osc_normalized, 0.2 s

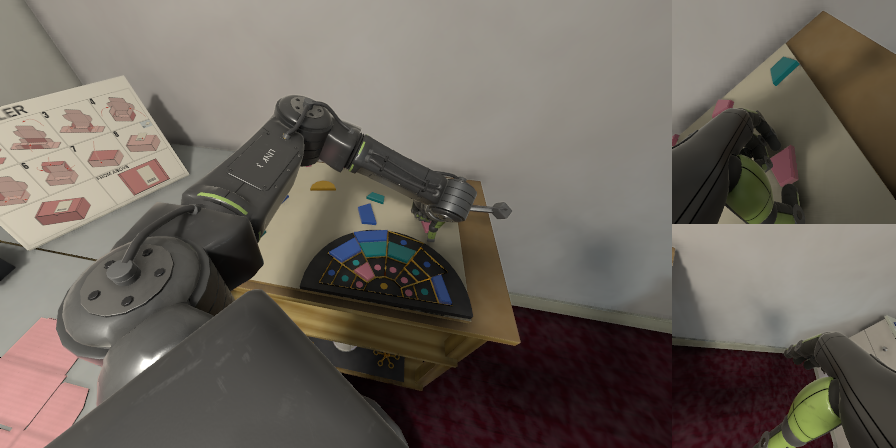R 520 -206 256, 0 0 -100, 100 0 0, 96, tips 15 -12 123, 21 106 124, 4 106 125, -13 107 122, -28 104 102. L 562 189 13, 0 0 -100, -83 -56 0, 25, tips 16 -19 107, 17 -75 108, 6 -43 74, -10 -40 66, -22 -39 60. Base. Head 44 49. Camera 79 54 535, 47 46 -75, 70 -72 0

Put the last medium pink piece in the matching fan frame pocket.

[0.000, 0.000, 0.000, 0.000, 0.000, 0.000, -1.00, 0.000, 0.000, 0.000, 0.000, 0.000, 0.000, 0.000, 0.000, 0.000, 0.000, 0.000, 0.000, 0.000, 0.000, 0.000, 0.001, 0.001, -0.014, 0.000, 0.000, 0.000, 0.51, 0.000, -0.013, 0.000, 0.000, 0.013, 0.000, 0.000, 0.000, 0.000, 0.000, 0.000, 0.000, 0.000, 0.000, 0.000, 0.000, 0.000, 0.000, 0.000, 0.000]
